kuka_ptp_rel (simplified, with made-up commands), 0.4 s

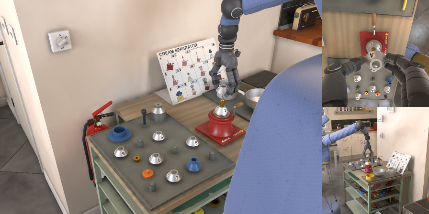R joints 122 35 -121 115 -69 19 -25, 695 -175 240, 0 0 -100, -98 -20 0, 53, tips 0 -38 177, 15 37 178, -15 37 178. Torso joints 664. Base. Camera -289 521 849, 80 -33 -51, -39 -92 -3

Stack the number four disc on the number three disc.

PTP_REL {A1 -0.67, A2 0.26, A3 -0.46, A4 -0.95, A5 0.14, A6 -0.53, A7 -1.21}
GRIP(38.5)
